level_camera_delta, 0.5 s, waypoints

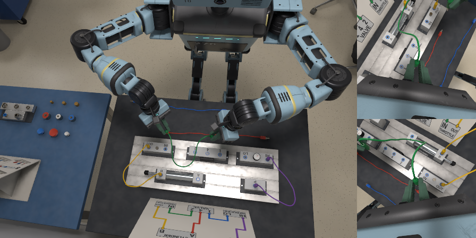R -139 969 345, 29 88 -38, -79 0 -61, 12. L 54 973 315, -48 87 -9, -17 1 99, 12. Base. Camera 1154, -8 92 37, 100 9 0

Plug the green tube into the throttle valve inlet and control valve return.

R483531479469523481488 L451530486491480535488
